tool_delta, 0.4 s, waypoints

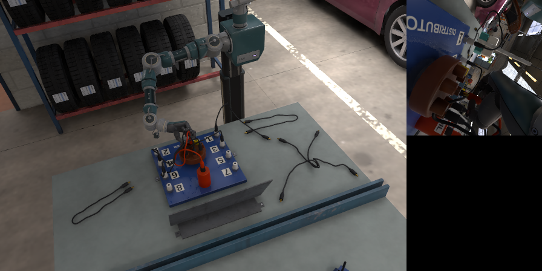R -161 1166 1219, 60 30 -74, 77 3 63, 4, tips 20 33 107, 18 58 108, 7 45 63, -10 43 56, -22 41 51. Base. Camera 1283, -6 68 73, 100 9 0

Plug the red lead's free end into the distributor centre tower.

R511500503500499499496t500518490i504482488m500500500r500499500l501500500 B500500500
